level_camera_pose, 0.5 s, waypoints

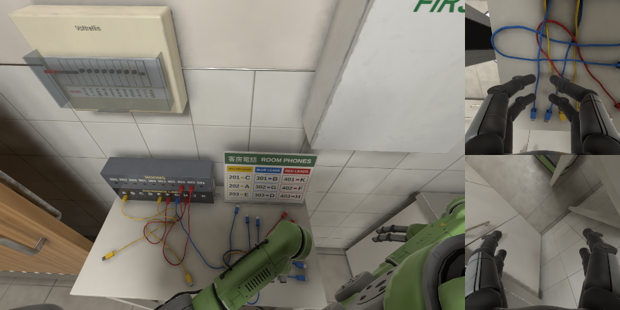R 533 674 191, 0 100 0, -72 0 69, 126, tips 18 -74 147, 18 74 147, -18 74 147, -18 -74 147. L 135 755 169, -3 100 0, 2 0 100, 21, tips 18 19 147, 18 -18 147, -18 -18 146, -18 19 147. Base. Camera 1654, 0 75 66, 100 0 0
R633668298500600500428500569126t500500500i500500500m500500500r500500500 L534689292497600500502500600021t500500500i500500500m500500500r500500500 B500500500

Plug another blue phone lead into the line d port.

L553693288500600500511500599021
